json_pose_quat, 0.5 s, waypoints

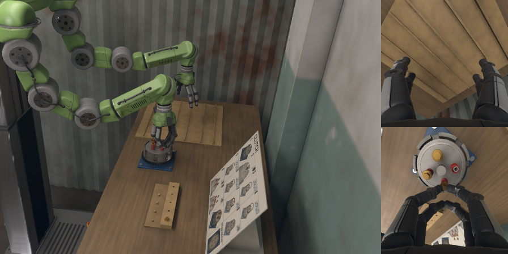R 553 -52 105, 6 -8 -100, 82 58 0, 5, tips 18 -10 147, 18 11 147, -18 5 145, -18 -6 145. L 593 342 122, 0 0 -100, -71 71 0, 126, tips 18 76 146, 18 -76 146, -18 -71 147, -18 72 147. Base. Camera 716 -1354 975, -4 86 -51, 99 9 8
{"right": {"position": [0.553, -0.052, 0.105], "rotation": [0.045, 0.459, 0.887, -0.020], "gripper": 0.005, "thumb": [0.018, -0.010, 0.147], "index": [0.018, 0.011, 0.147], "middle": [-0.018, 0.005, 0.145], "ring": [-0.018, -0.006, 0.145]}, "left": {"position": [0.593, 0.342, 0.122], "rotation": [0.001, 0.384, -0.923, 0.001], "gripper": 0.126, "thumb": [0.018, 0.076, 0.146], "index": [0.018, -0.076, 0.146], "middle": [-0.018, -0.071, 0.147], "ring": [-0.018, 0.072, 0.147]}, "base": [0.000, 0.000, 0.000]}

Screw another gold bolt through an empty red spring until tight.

{"right": {"position": [0.542, -0.054, 0.103], "rotation": [0.033, 0.726, 0.686, -0.034], "gripper": 0.000, "thumb": [0.019, 0.000, 0.142], "index": [0.017, -0.004, 0.140], "middle": [-0.018, -0.006, 0.140], "ring": [-0.018, 0.006, 0.140]}, "left": {"position": [0.593, 0.341, 0.122], "rotation": [0.000, 0.385, -0.923, 0.001]}}
